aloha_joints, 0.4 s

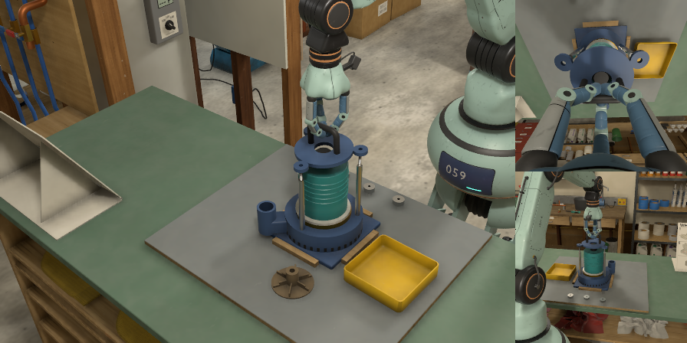R joints 16 17 88 2 68 -74, 486 -135 1136, 0 0 -100, 54 84 0, 0, tips 0 -7 146, 4 3 146, -7 5 146. Torso joints 302. Camera 1331 508 1802, -58 -57 -58, -67 74 -6
[0.275, 0.305, 1.543, 0.028, 1.189, -1.284, 0.00, 0.000, -0.007, 0.146, 0.004, 0.003, 0.146, -0.007, 0.005, 0.146, 0.302]

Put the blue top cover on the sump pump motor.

[0.274, 0.310, 1.561, 0.028, 1.167, -1.284, 0.06, 0.000, 0.008, 0.137, -0.015, -0.008, 0.132, 0.012, -0.007, 0.133, 0.302]
